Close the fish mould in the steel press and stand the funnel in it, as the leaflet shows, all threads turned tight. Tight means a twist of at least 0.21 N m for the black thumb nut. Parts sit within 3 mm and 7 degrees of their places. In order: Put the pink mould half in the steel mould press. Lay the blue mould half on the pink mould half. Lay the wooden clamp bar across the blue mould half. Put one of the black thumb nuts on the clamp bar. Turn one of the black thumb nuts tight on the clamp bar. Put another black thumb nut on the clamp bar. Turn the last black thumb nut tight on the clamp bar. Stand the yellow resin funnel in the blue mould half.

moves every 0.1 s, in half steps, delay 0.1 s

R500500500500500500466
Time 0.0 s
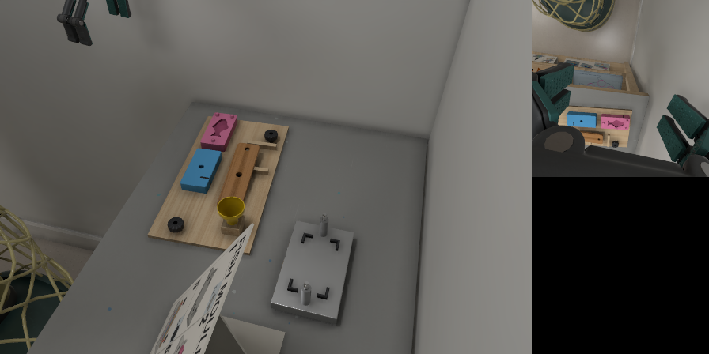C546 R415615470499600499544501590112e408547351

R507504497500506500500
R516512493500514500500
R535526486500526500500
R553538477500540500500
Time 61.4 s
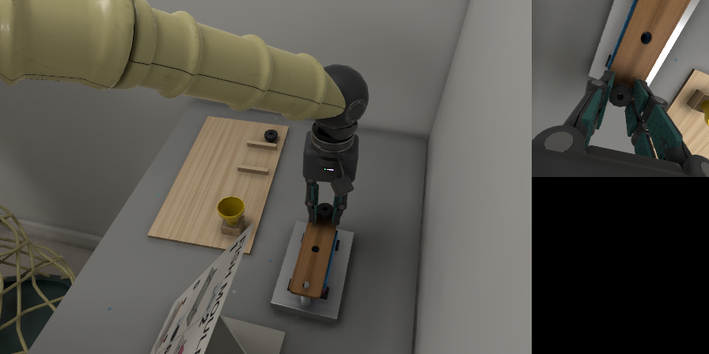C546 R522654381499600500402499518027e431537330

hold
R500498500500476500513
R500498500500450500500
R500500498500422500500e503518474
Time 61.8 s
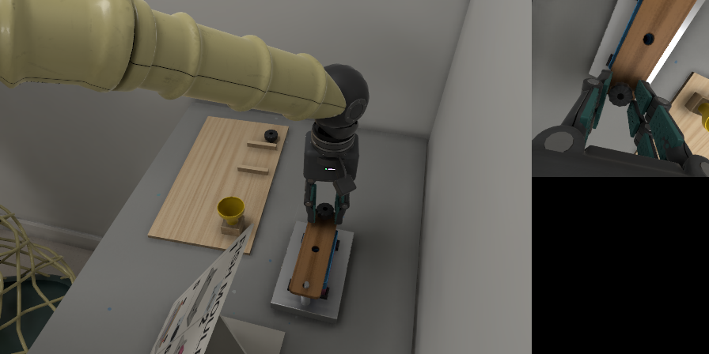C546 R522654381499600500400499507039e431538329

R500500500500400498500
R498500502498392498500
R498500502498390500500
R500500500500390500500
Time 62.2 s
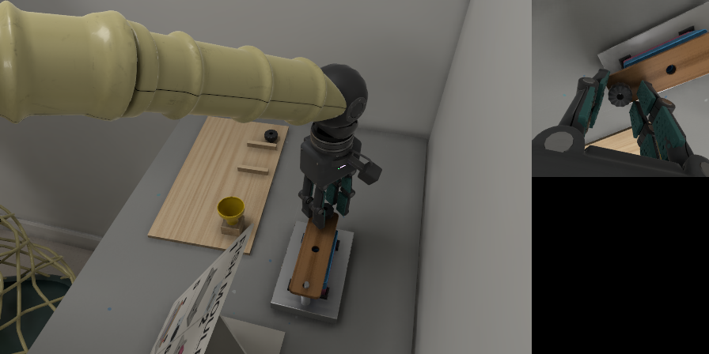C546 R522654381500600500422500438040e431543322

R500502500500390500500
R500500500500390500500
R500500502500390500500
R500500500500392500500
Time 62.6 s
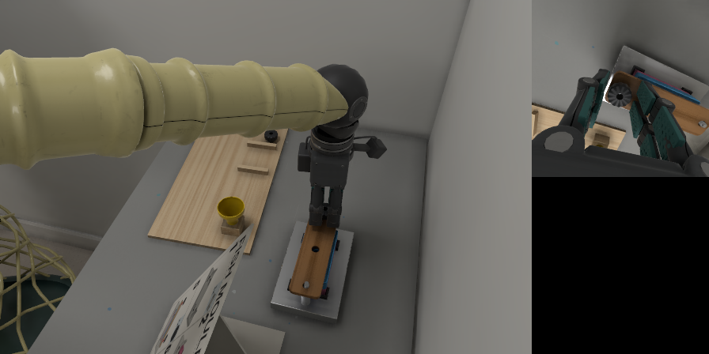C546 R522654381500600500493500400040e433550315

R500500500498394500500e503524482
R500500500500396500500
R500500502500396500500
R500500500500394500500
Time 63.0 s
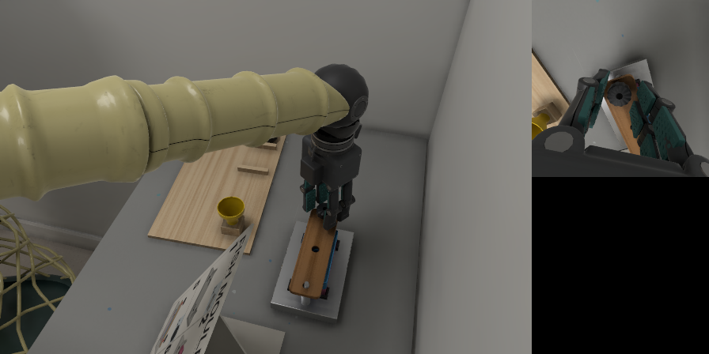C546 R522654381500600500567500426040e433556310

R500500500500396500500
R498500500498396500500
R500500502498394500500
R500500502500396500500
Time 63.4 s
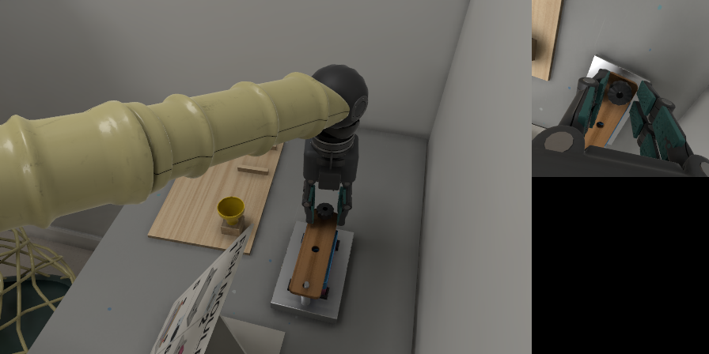C546 R522654381500600500600500496040e434562307

R500500500500396500500
R500500500500396500500
R498500502500394500500
R500500502498402500500e500526488
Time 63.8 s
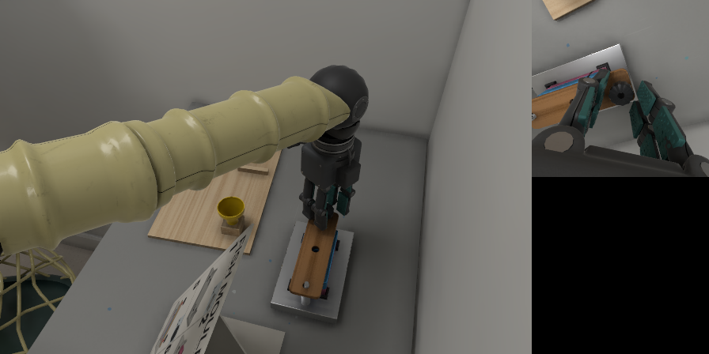C546 R522654380500600500573500568040e434567304

R500500502498420500500
R500500500500458500476
R500498500500508500500
R498498502500552500500e499480508
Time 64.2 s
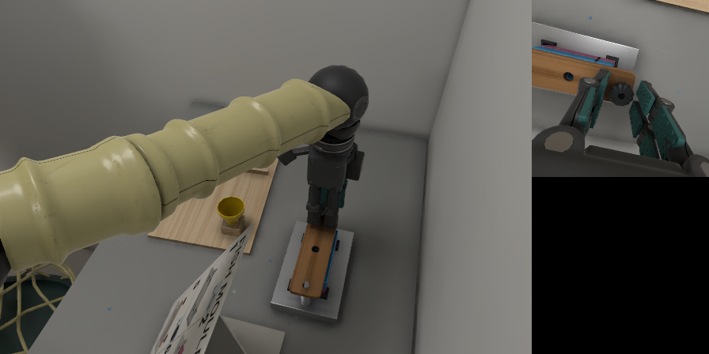C546 R523654380500600500536500593032e435571302

R498500500500584500500
R500500500500600500500e498474512
R500500500500604500500
R500500500502604500500
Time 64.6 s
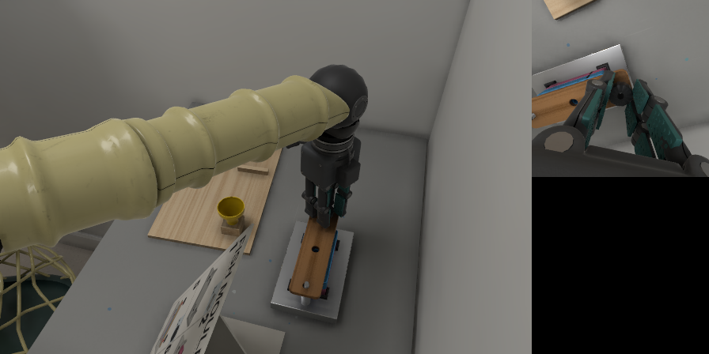C546 R522654381500600500584500554027e434567304

R500500500502606500500
R502500500500606500500
R502500500500606500500
R502500500500606500500e497470518
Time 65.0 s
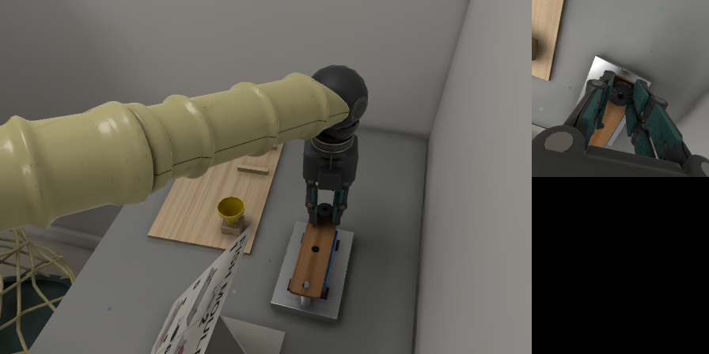C546 R522654381500600500597500477027e434562307

R502498500500604500500
R502498500500604500500
R504498501500606500500
R504498501500606500500
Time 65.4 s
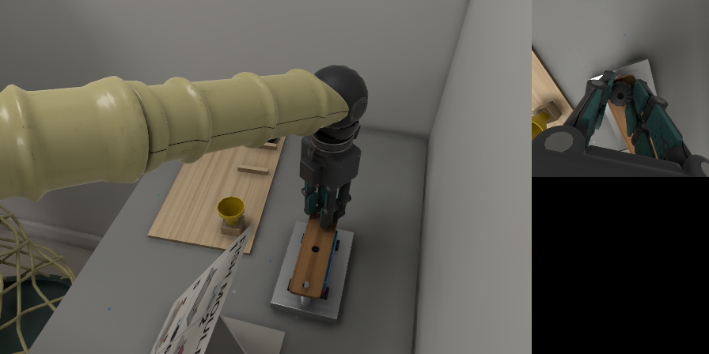C546 R522654381499600500552501415027e433556310

R504498501500604498500
R504498499498604498500
R504498499498608500500
R504498499500610500500e496464534
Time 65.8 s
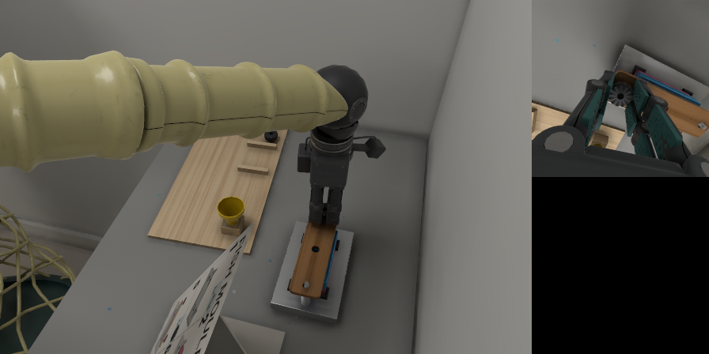C546 R522654381499600500476500403027e433551315

R504498499500610498500
R504500499498610498500
R502500498498610500500
R502500498498610500500
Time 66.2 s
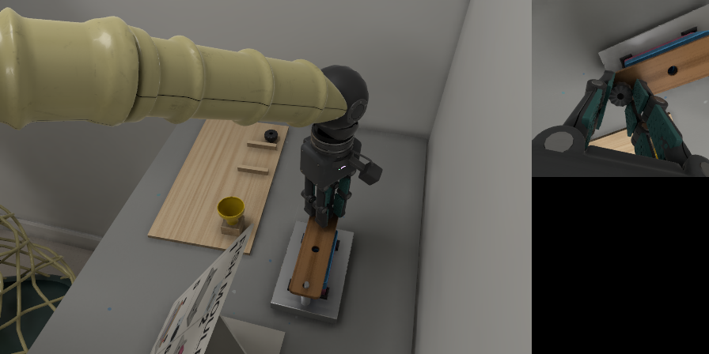C546 R522654381499600501412500453027e432544322

R502500498498596500500
R502500498498574500500
R503500496498546500500
hold
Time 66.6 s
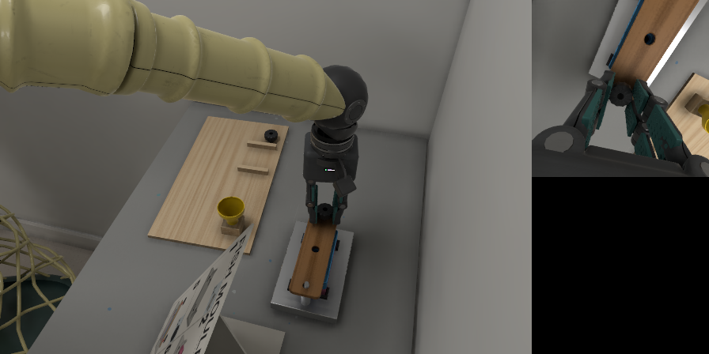C546 R522654381500600501401500515027e431538329

hold
R500500500500500500500
hold
hold
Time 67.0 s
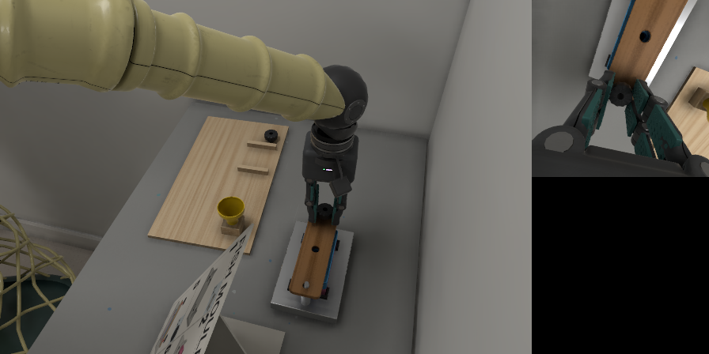C546 R522654381500600501402500520027e431538330

hold
hold
R500500498500476500513
R501500496498448500500
R500500498498422500500
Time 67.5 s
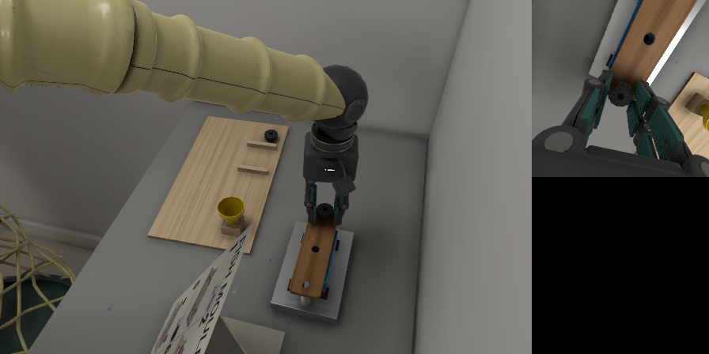C546 R522654381500600500400500507038e431538329

R500498502500402500500
R500500500500392500500
R500500500500390500500
R500500500500390500500
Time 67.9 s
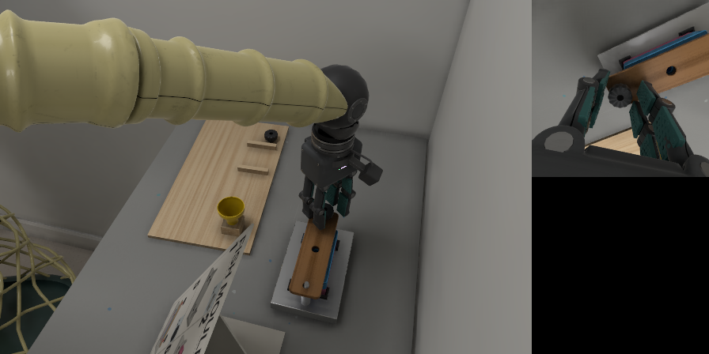C546 R523654380500600500422500438040e432544321

R500498502500390500500
R500500502500392500500e504526478
R500500500500394500500
R500500500500396500500
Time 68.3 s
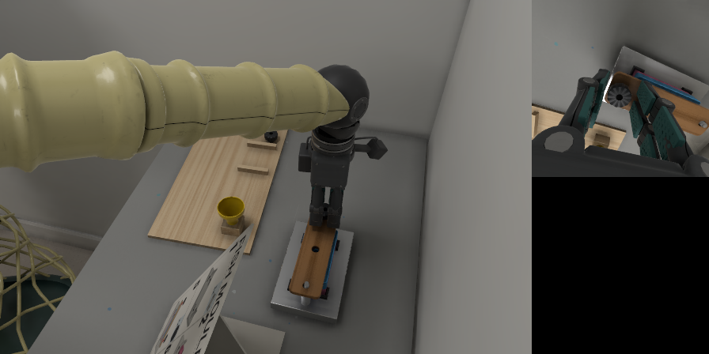C546 R523654380500600500492500400040e433551315

R498500500500396500500
R500500500500394498500
R500502502498394498500
R500500502498396500500
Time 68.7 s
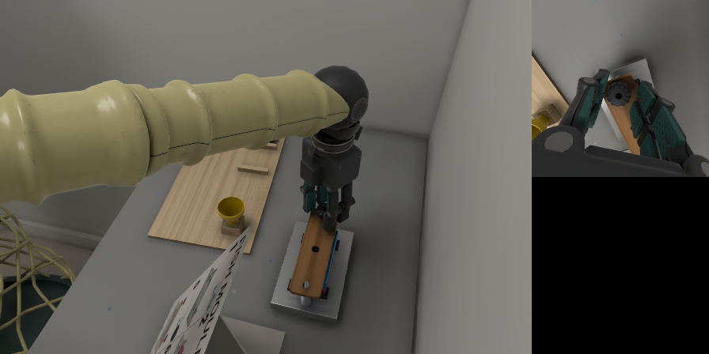C546 R523654380500600500566500425040e433557310

R500500502500396500500
R500500500500394500500
R498500500498394500500
R498500502498396500500
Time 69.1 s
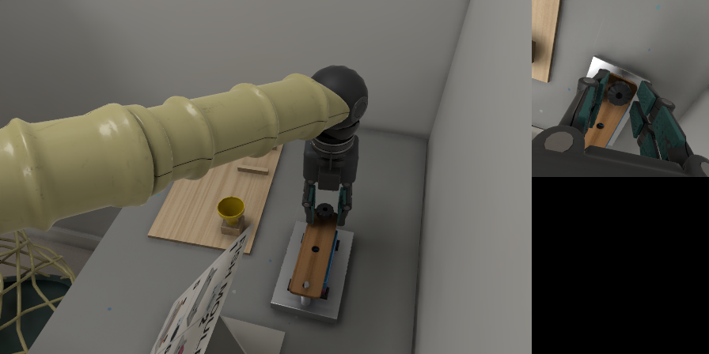C546 R523654381500600500600500495040e434562306

R500498502500396500500
R500500500500396500500
R500502500498396500500e502530488
R500500502498402500500
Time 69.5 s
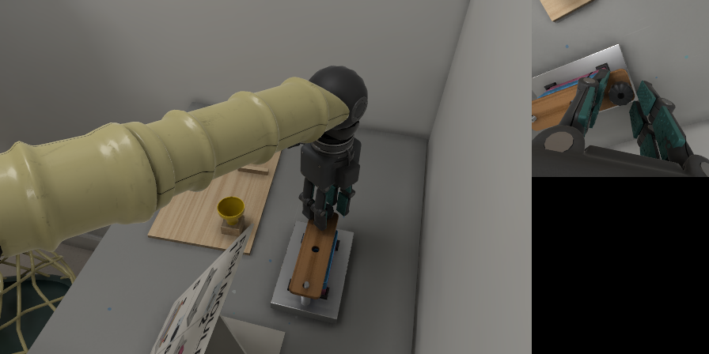C546 R522654380500600500574500567040e434567304

R498500502500418500500
R500498500500452500476
R500500500500502500500
R500500502500548500500e501484508
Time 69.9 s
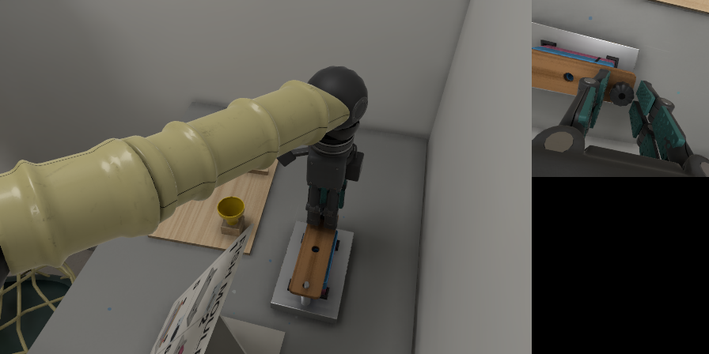C546 R522654380500600500535499594032e434571302

R498500500500582500500
R500500500500600500500e498472512
R500500500500604500500
R500500500500604500500
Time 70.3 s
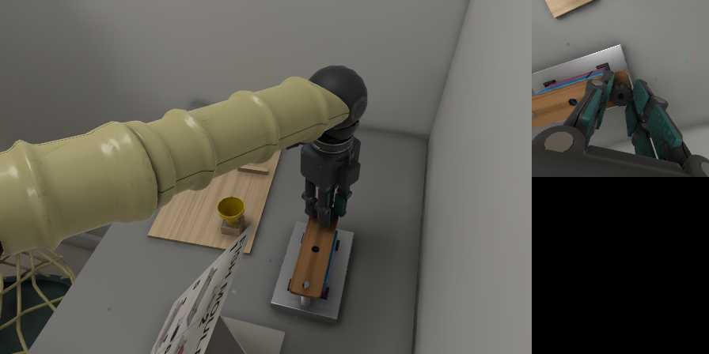C546 R522654381500600500583500555027e434567304

R500500500502606500500
R502500500502606500500
R502500500500604500500
R502500500500604500500
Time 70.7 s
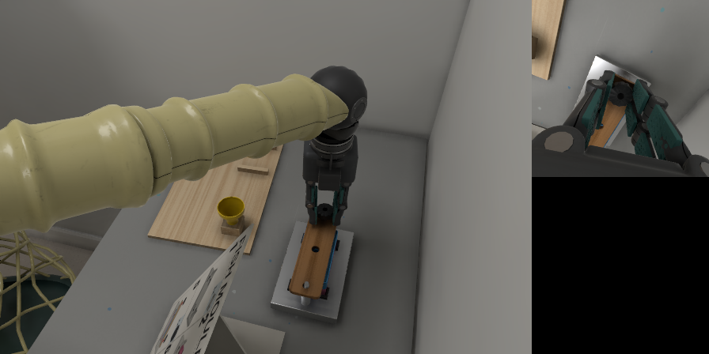C546 R522654381500600500598500480027e434563306

R502500500500606500500
R502500500500606500500e498470522
R502500500500606500500
R504500501500606500500
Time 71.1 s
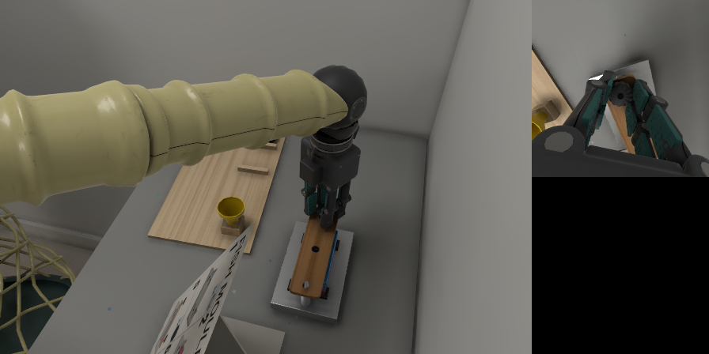C546 R522654381500600500554500416027e434557310

R504500499500604500500
R504500499500604498500
R504500499500606498500
R504500499500610498500
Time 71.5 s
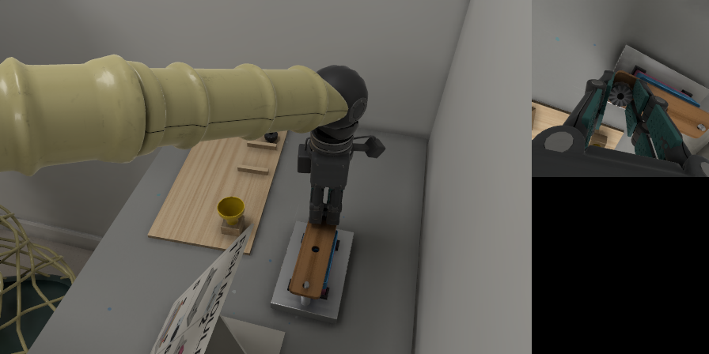C546 R522654381499600500478500403027e433552314

R502500498500610500500e494464533
R502500498500610500500
R502500498498610500500
R502500498498610500500
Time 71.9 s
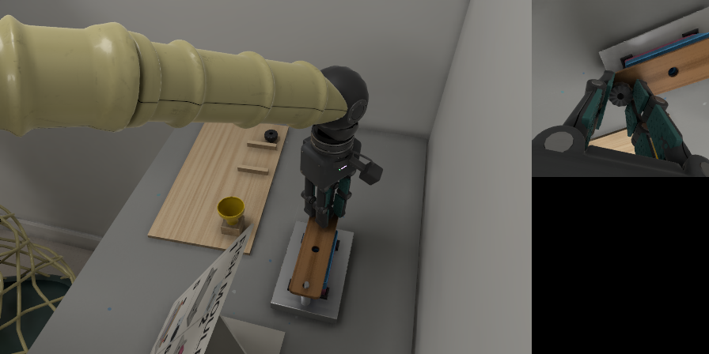C546 R522654381499600501413500451027e432545320

R502500498498598500500
R502500498498578500500
R502500498498548500500
R501500496498520500500
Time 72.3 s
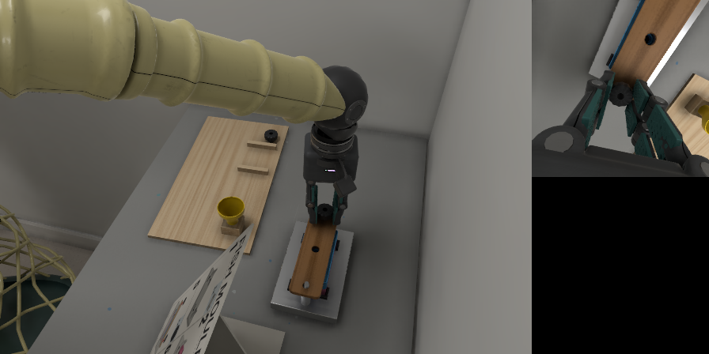C546 R522654381500600501401500515027e431539327

hold
hold
R500500500500500500500
hold
hold
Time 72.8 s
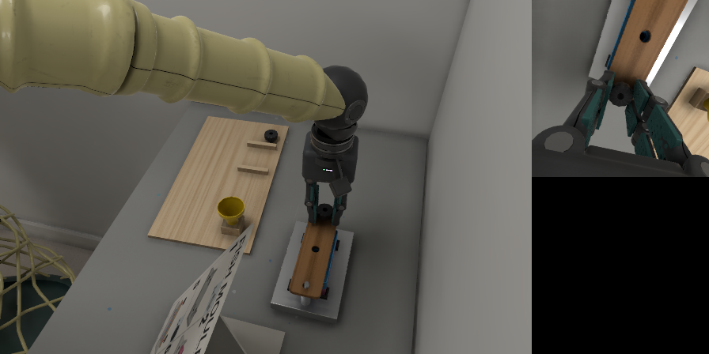C546 R522654381500600501402500520027e431538329

hold
R500500500500500500500
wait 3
R500500498500474500513
R500500498498448500500
R500500498498422500500
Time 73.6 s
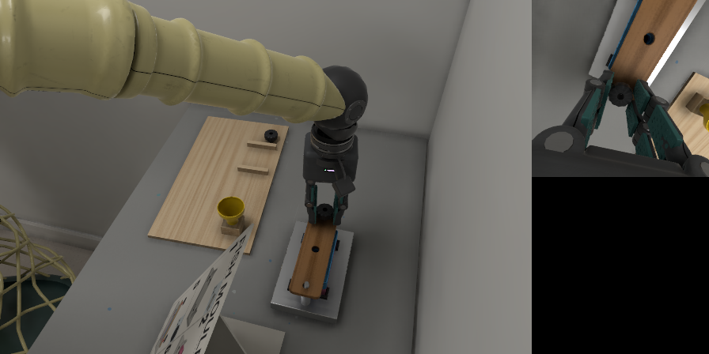C546 R522654381500600500400500507036e431539328

R500500500500400500500
R500500500500392500500
R500500500500390500500
R500500502500390500500
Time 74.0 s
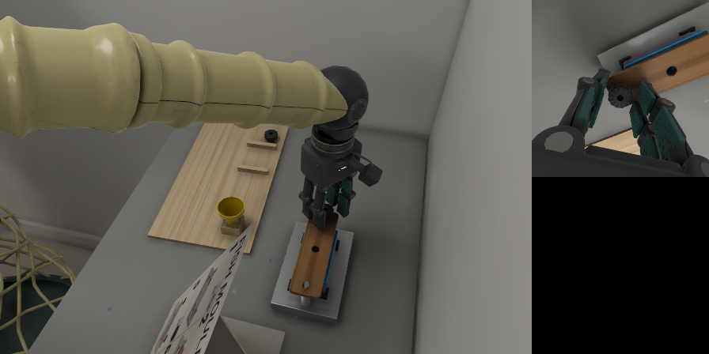C546 R522654381500600500422500438040e432545320

R500498500500390500500
R500500500500392500500
R500500500500394500500e503522482
R500500502498396500500
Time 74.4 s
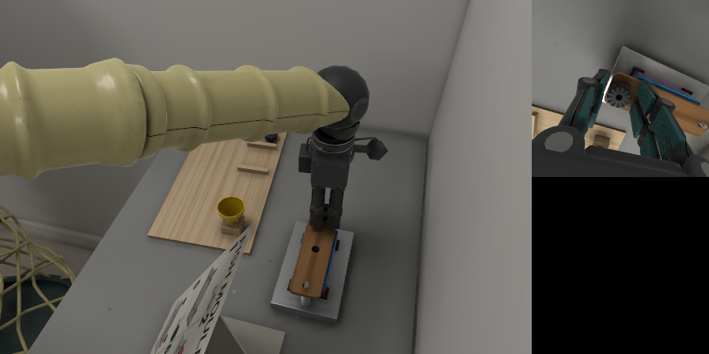C546 R523654380500600500492500400040e433552314

R500498502498396498500
R498500502500394500500
R498502500500394500500
R500500500500396500500
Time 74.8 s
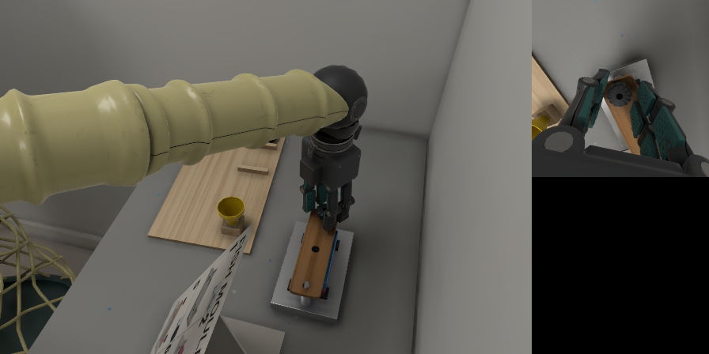C546 R522654381500600500566500425040e434557310

R500500502500396500500
R500498502498396500500
R500500500498396500500
R500500500500396500500
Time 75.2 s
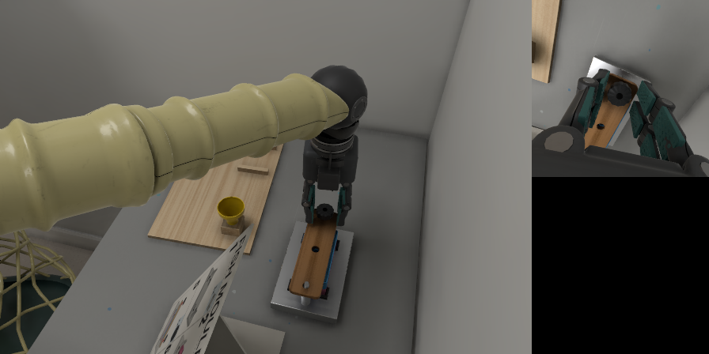C546 R522654381500600500600500494040e434563306

R500500500500394500500
R498502500498394500500e503532486
R498500502498396500500
R500500502500402500500
